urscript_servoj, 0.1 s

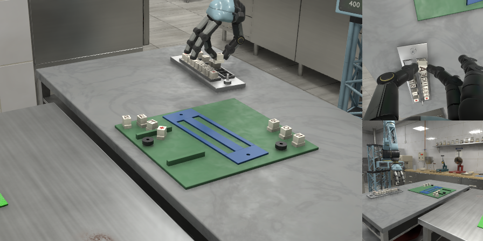R joints 43 33 3 128 -2 12 -7, 474 -341 115, 11 -6 -99, 85 -51 13, 16, tips 0 -21 175, 30 95 176, 0 18 177, -30 94 177. Torso joints 653. Camera 1883 733 702, -68 -60 -42, -66 75 2
servoj([0.7530, 0.5716, 0.0593, 2.2291, -0.0358, 0.2169, -0.1257])
rq_move(229)
set_thumb([0.000, -0.021, 0.175])
set_index([0.030, 0.095, 0.176])
set_middle([0.000, 0.018, 0.177])
set_ring([-0.030, 0.094, 0.177])
set_torso([0.653])

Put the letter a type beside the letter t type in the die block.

servoj([0.8776, 0.5713, 0.0720, 2.2488, 0.0617, 0.2070, -0.4474])
rq_move(254)
set_thumb([0.000, -0.002, 0.167])
set_index([0.030, 0.095, 0.175])
set_middle([0.000, -0.010, 0.164])
set_ring([-0.030, 0.095, 0.176])
set_torso([0.654])
